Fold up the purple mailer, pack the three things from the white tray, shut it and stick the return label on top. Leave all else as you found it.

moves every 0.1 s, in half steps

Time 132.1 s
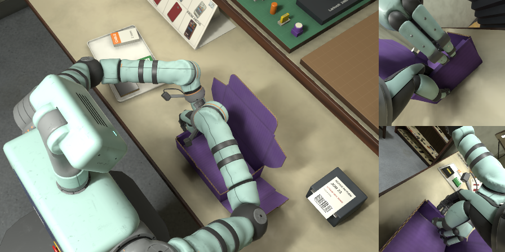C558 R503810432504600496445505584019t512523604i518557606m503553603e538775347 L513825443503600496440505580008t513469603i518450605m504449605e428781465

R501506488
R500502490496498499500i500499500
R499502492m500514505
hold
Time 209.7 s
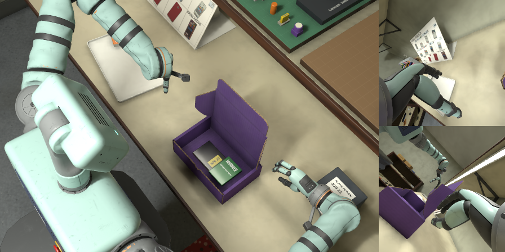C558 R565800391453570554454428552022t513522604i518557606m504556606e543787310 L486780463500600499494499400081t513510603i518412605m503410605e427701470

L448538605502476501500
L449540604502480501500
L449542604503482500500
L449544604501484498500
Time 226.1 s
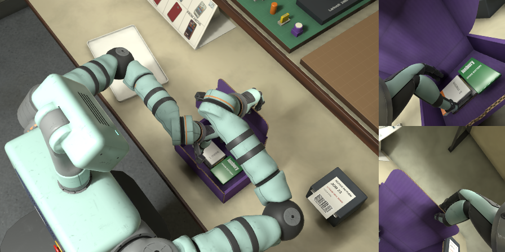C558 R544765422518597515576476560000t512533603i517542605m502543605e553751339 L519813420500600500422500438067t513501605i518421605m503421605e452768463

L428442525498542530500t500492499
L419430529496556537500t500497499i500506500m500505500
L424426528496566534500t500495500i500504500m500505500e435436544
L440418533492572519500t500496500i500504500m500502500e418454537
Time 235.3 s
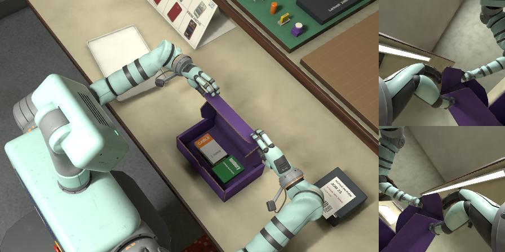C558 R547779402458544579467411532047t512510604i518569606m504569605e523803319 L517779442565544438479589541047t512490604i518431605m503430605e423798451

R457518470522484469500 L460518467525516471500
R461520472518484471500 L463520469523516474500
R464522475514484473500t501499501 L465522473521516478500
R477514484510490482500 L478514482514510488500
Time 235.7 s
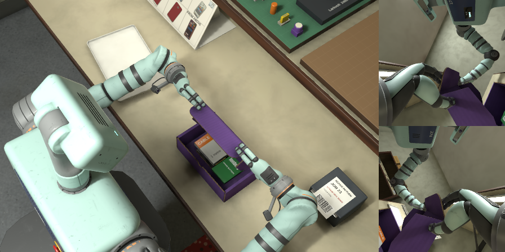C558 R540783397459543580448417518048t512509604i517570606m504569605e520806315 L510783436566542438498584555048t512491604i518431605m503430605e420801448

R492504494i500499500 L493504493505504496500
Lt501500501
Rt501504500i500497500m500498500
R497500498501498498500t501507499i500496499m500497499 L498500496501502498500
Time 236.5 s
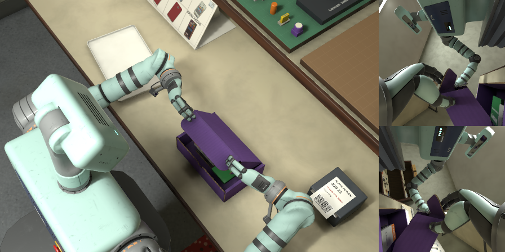C558 R534790392459546579429430505041t513512604i517567605m504566605e520806312 L504790432565546439514571569045t512490605i518433605m503432605e417801447

R472536480507484469500i500495500 L474536477529516484500t501485498
R475540483506484467500 L478540479530516485500t501493499i500503500m500501500
R479542485504486466500t500503500m500499500 L481542482532516486500t500495499i500504500m500503500
R480544486504486466500t500502500e491504496 L482542485532514486500i500504500
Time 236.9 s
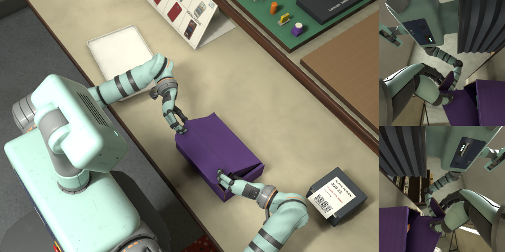C558 R529799388464553577414450494037t513515604i517565605m504564605e519807309 L499799428564552444530550581034t514483604i517436605m503436605e415802447

R484544489504488466500t500501500i500499500 L485544487531512487500t499499500i500504500m500503500
R487538491505490469500 L488540489530510489500
R493520485501494481500 L485522497519506494500t499500501i500502500
R499500480t500497501i500504501m500505501 L480502503507502497500t499501501
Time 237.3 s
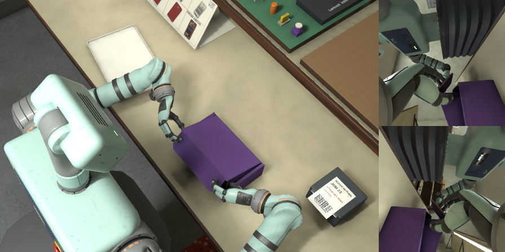C558 R527806385469558576407466488037t513514604i517564605m504564605e517808307 L496806427565557450537534586034t513484604i517437605m503438605e413802446

R501490474 L474490509i500501500
R504486466i501503500m500503500 L469484513
R509478460t500497500i500502500m500502500 L465478519t500505500i501495500m500495501
R511468456 L462470522t500507500i501492500m500493501
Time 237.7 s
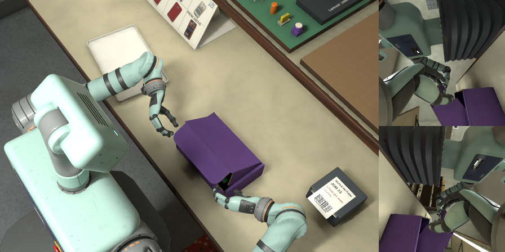C558 R529803379469558576407466488044t513511605i518568605m504568605e519807300 L490803430565557450537534587035t513484605i517437605m503437605e407800448

R515458457 L463458525i500493500
R518456461 L466454525i500497500
R510470475 L480470515
Re503500500
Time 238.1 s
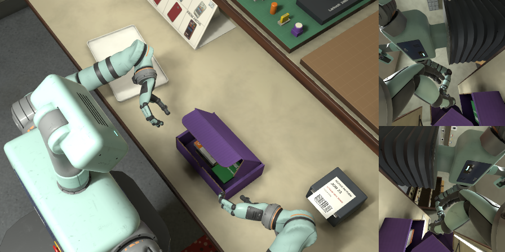C558 R532796371469558576407466488046t513510605i517569606m504569605e524803293 L483796435565557450537533587047t513490605i518431605m503431606e401795453

R500496497
hold
R498498499501500498500
hold
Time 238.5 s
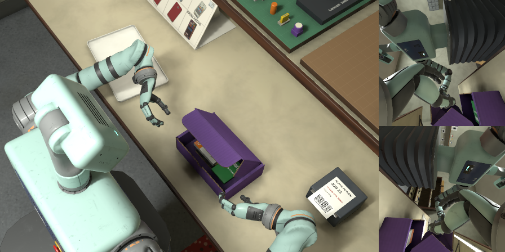C558 R532796371469557576407467487046t513510605i517569606m504569605e523804294 L483796435565557450537534586047t513490605i518431605m503431606e401795453

L497498498
hold
hold
L500498500
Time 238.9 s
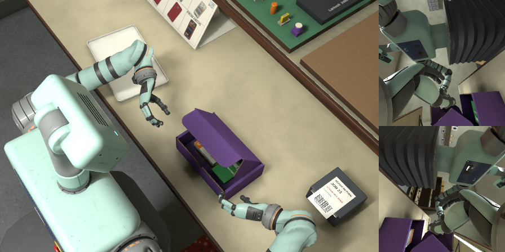C558 R532796371469557576407467487046t513510605i517569606m504569605e523804294 L483796435565557450538534586047t513490605i518431605m503431606e401795453

hold
L498498499
R501480506493516507500t500498500i500502500m500502500 L518494515502492511500t500502500i500499500m500498500
R505450521479544519500 L557486547505476528500
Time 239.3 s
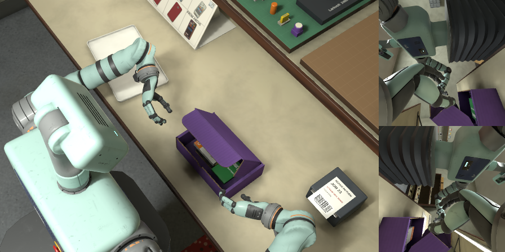C558 R532793373474560576407462498048t513509605i517569606m504569605e523804294 L487795438563562453531535588048t513491605i518431605m503430606e402794455

R507432532469562530500t500499500e485510518 L585476567507462539500e570466539
R507430539468568531500e491508523 L597470568509454546500i500499500
R502432543468568531500e503502524 L606474550509450550500
R498438545470568533500e515494528 L615486524509448553500
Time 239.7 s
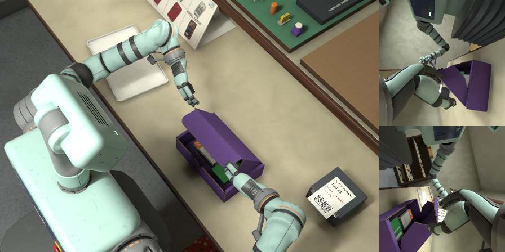C558 R534779382495575566431450552049t513508605i517570606m504570605e522805298 L509792452548585476487534593050t512492605i518430605m503429606e419785463

R492446550470568533500e525488534 L617502494512448552500
R485456556468568531500e535478544 L613520464512452550500
R477468560469570530500e540472558 L602534442509456543500
R468482563469570530500e541466573 L591544430509462536500
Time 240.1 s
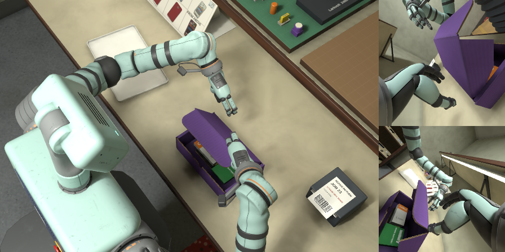C558 R531772394505589545481457588050t513508605i517570606m504570605e530800308 L532799444518598494447515584050t512492605i518430605m503429606e441777463

R460494567468568531500e539458591 L582548421508466530500
R456502569467568530500e530450604 L576550416507470529500
R452508569467568530500e516444614 L552548434505478521500
R450510568467568530500e506438617 L518538464
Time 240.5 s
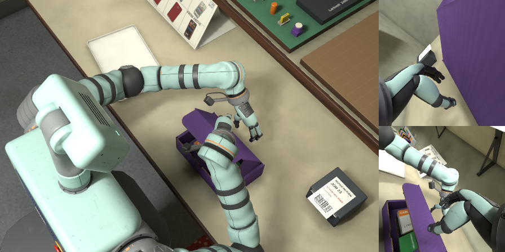C558 R522774408498598519537483591050t513508605i517570606m504570605e536789330 L545810429500600500431500573050t513492605i518430605m503429606e459776453

R462514554475552522500e495454587 L496532485
R482522529490526508500 L489532492
R495520507 L490524493500500500500
R501508496
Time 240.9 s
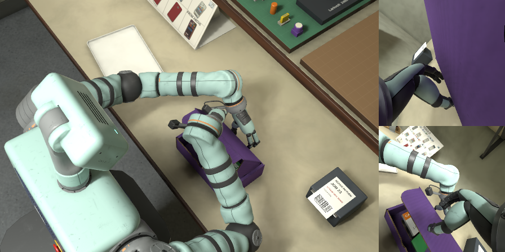C558 R518778414494599512554493584050t513508605i517570606m504570605e535785340 L543816428500600500431500572051t512492605i518430605m503429606e457780451

R502500494
L500498497
hold
hold
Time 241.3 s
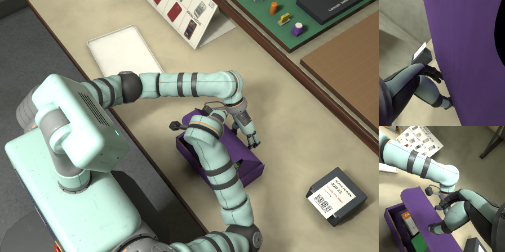C558 R518778414494599512554493584050t513508605i517570606m504570605e535786340 L544816428500600500431500572051t512492605i518430605m503429606e457780451

hold
R496496499 L498496499
hold
R497496498
hold
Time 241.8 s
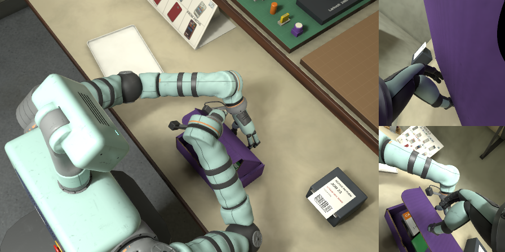C558 R518778414494599512554493584050t513508605i517570606m504570605e534785340 L544816428500600500431500572051t512492605i518430605m503429606e457780451

hold
R496514495
R492532490 L498496499
R488536486
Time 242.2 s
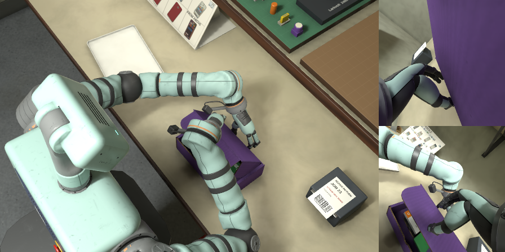C558 R517782413494599512554493584050t513508605i517570606m504570605e533788338 L544816428500600500431500572051t512492605i518430605m503429606e457780451

R485536487
R485534490
R489532492
R496532495
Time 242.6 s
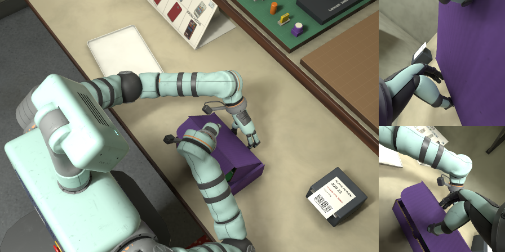C558 R514791411494599512554493584051t513507605i517571606m504570605e531793333 L544816428500600500431500572051t512492605i518430605m503429606e457780451

R500532497
R502530501t499502500
R505526503t499502500i500501500
R503514502t499507500i500498500m500498500
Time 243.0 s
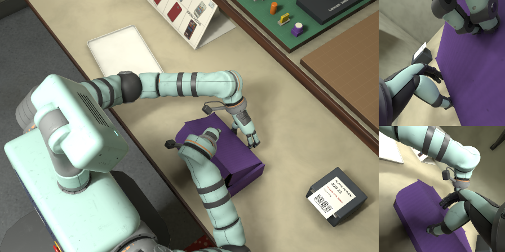C558 R515797412494599512554493584053t514505605i517571606m504570605e530795329 L543816428500600500431500572051t512492605i518430605m503429606e457780451

Rt499509500i500496500
hold
hold
Ri500498500m500498500
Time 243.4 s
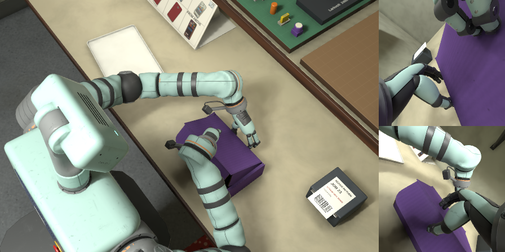C558 R515798412494599512554493584050t514507605i517569606m504570605e530795329 L544816428500600500431500573051t512492605i518430605m503429606e457780451

Lt501499499
R501492498505500493500
R500486497513500485500
R502490501512500486500t499508499i500497499m500498499
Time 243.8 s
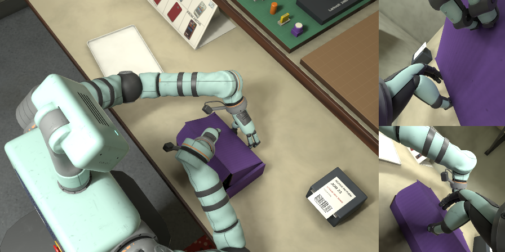C558 R515796412500599516553486584047t513508605i517568606m504568605e531796328 L544816428500600500431500573049t512491604i518430605m503429606e457780451

R508500506506500492500t499500500i500503500m500503500 Lt502501500
R513506509501500498500
R515508510498500503500
R515508510495500507500t498503500
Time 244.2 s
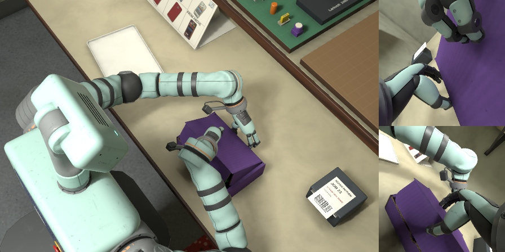C558 R518798414500599517553485584055t515503605i517571606m504571605e532795327 L544816428500600500431500573050t512491604i518430605m503429606e458780451

R513508509495500507500t497506500 Lt503501501
R508504506498500503500t496508500
Rt496510500 Lt503501501
Rt496511500
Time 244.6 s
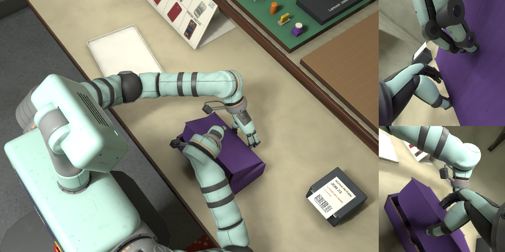C558 R519799415498599515554489584056t515502604i517571606m504571605e532794328 L544816428500600500431500573050t512492605i518430605m503429606e458780451

R503498500t495512500
Rt495513500 Lt504501500
Rt495514499
Rt495514499
